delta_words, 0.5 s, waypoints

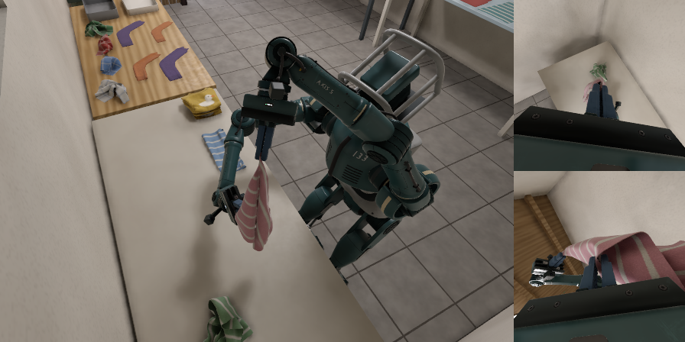R -22 711 451, 39 -67 -64, 35 74 -57, 9. L 16 488 452, -17 77 -62, -96 0 27, 2. Base. Camera 1879, 1 77 64, 100 -1 0

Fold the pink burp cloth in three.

R left 11 down 8 away 16 tipaway 4 ccw 1 tipright 3 close 5 L left 3 down 11 tipaway 2 ccw 2 tipleft 6 close 2
